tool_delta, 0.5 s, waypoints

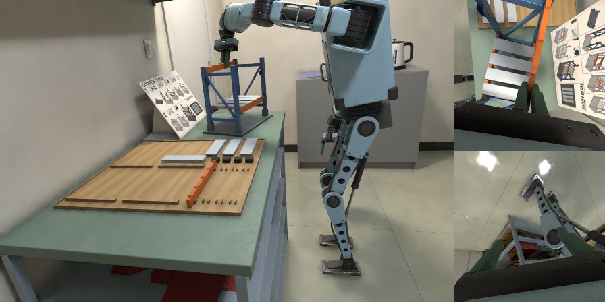R 570 758 1772, -28 83 -47, 61 -22 -76, 110. L -26 136 1513, -19 93 -32, -86 0 51, 9. Base. Camera 1271, -4 36 93, 99 10 0

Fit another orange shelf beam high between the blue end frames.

R500500500 L494500515500500500491 B500500500
